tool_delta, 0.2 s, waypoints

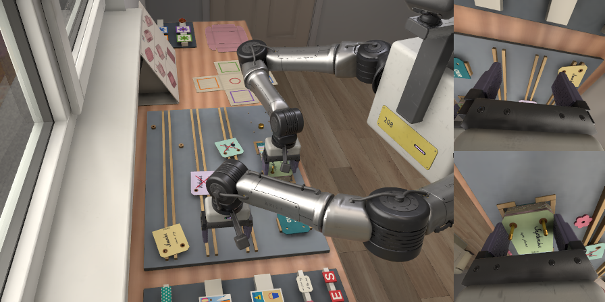R 185 843 879, 0 100 0, -99 0 -14, 75. L 21 779 586, 0 100 0, -99 0 -13, 88. Base. Camera 894, 2 66 75, 100 -3 0

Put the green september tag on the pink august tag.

R500500500500500501513 L500500500500500500500
